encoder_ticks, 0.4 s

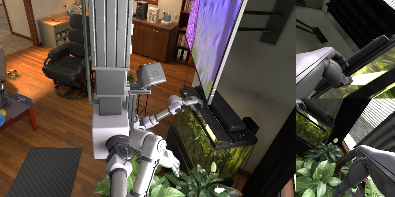R joints 65 96 133 -66 106 -135, 210 -317 1331, 0 0 -100, 100 0 0, 96, tips 15 -12 123, 26 105 124, 5 106 125, -16 106 122, -40 102 103. L joints 26 10 104 3 -49 7, 681 334 1119, 70 5 -72, -71 -4 -70, 31, tips 15 -23 125, 22 -69 126, 5 -68 125, -13 -69 122, -33 -70 109. Torso joints 554. Base. Camera -17 -843 2097, 19 78 -59, 98 -16 11
2787,3143,3565,1298,3254,514,96,15,-12,123,26,105,124,5,106,125,-16,106,122,-40,102,103,2343,2159,3230,2078,1494,2124,31,15,-23,125,22,-69,126,5,-68,125,-13,-69,122,-33,-70,109,554,0,0,2048

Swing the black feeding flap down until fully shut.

2787,3143,3565,1297,3254,514,96,15,-12,123,26,105,124,5,106,125,-16,106,122,-40,102,103,2269,2159,3246,2064,1559,2139,29,15,-24,125,22,-69,126,5,-68,125,-13,-69,122,-33,-70,109,554,0,0,2048
